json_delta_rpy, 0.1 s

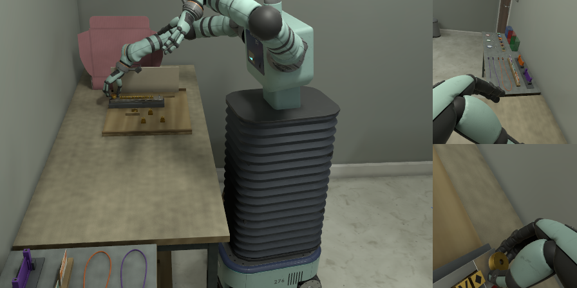R 605 -367 58, 0 -1 -100, 97 23 -1, 18, tips 11 24 104, 18 56 106, 3 54 105. L 483 234 458, 76 -17 -63, -2 -97 24, 81, tips 13 10 103, 18 -89 104, 3 -89 105. Base. Camera 718 1663 860, -25 -85 -46, -96 26 2

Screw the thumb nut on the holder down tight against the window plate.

{"right": {"position": {"x": 0.8, "y": -0.1, "z": -0.2}, "rotation": {"roll": 0.1, "pitch": -0.1, "yaw": -10.7}, "grip": 0.03}, "left": {"position": {"x": 0.4, "y": 0.1, "z": -0.2}}}
